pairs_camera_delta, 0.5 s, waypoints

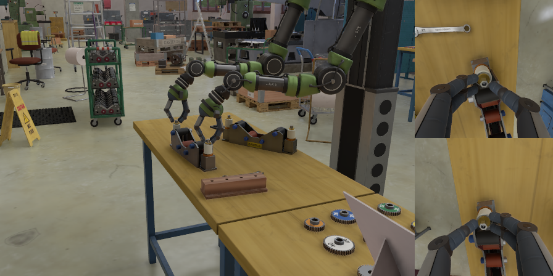R -137 -84 1815, -8 96 28, 92 -4 39, 19, tips 0 -19 146, 12 17 146, -12 17 147. L 3 0 1551, -10 95 31, -98 -4 -19, 19, tips 0 19 145, 12 -18 147, -12 -17 147. Base. Camera 595, 0 -95 -30

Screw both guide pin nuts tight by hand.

R: position x=-3 y=+1 z=-3 rotation rx=+4.8 ry=-58.0 rz=-17.1 grip=+1 thumb thumb_x=+0 thumb_y=-1 thumb_z=+0 index index_x=+0 index_y=+0 index_z=+0 middle middle_x=+0 middle_y=+0 middle_z=+0 | L: position x=-5 y=+0 z=-3 rotation rx=+5.8 ry=-57.5 rz=-18.5 grip=-1 thumb thumb_x=+0 thumb_y=-1 thumb_z=+0 index index_x=+0 index_y=+1 index_z=+0 middle middle_x=+0 middle_y=+0 middle_z=+0 | base forward=+0 left=+0 turn_left=+0.0
